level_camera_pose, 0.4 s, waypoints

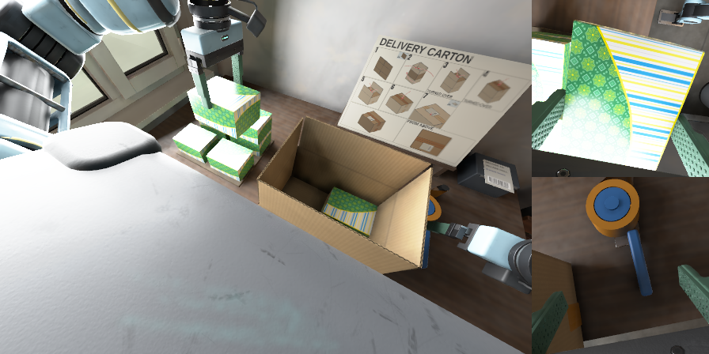R 405 373 83, 26 87 42, 85 0 -52, 110. L -98 240 389, -4 100 -7, -54 -8 -84, 100. Base. Head 31 57. Camera 575, 0 84 54, 100 0 0
R601593271526587542585500448110 L475560347496600493446492416100 B500500500 E500500

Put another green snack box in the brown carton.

R601593271526587542586500448110 L504548326492599489447486416095
